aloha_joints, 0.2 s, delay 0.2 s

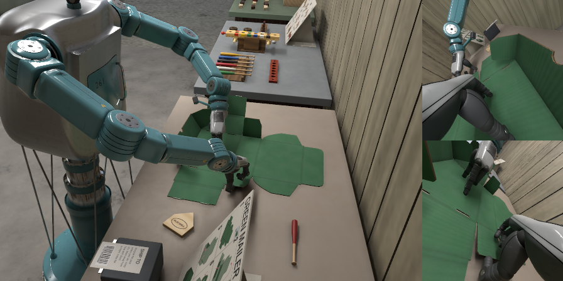R joints 76 22 -101 64 102 -22 -37, 579 -51 7, 14 7 -99, 42 90 12, 29, tips 15 17 107, 16 77 108, 6 43 74. L joints 64 43 -84 92 85 -39 -34, 468 123 14, 2 -2 -100, -28 96 -3, 64, tips 16 11 123, 13 -92 127, 6 -45 64. Torso joints 305. Base. Camera 685 -1021 777, -17 83 -53, 98 22 3
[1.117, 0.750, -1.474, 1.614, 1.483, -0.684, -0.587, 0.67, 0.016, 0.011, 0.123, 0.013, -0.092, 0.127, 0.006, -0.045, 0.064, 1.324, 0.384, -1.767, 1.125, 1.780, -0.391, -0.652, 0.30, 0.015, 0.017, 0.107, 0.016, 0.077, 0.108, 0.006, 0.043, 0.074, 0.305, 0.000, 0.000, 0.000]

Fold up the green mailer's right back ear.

[1.098, 0.728, -1.490, 1.572, 1.486, -0.686, -0.611, 0.52, 0.015, -0.021, 0.127, 0.016, -0.073, 0.128, 0.006, -0.045, 0.063, 1.445, 0.376, -1.879, 1.213, 1.732, -0.327, -0.406, 0.27, 0.019, 0.020, 0.106, 0.016, 0.077, 0.108, 0.006, 0.043, 0.075, 0.303, 0.000, 0.000, 0.000]
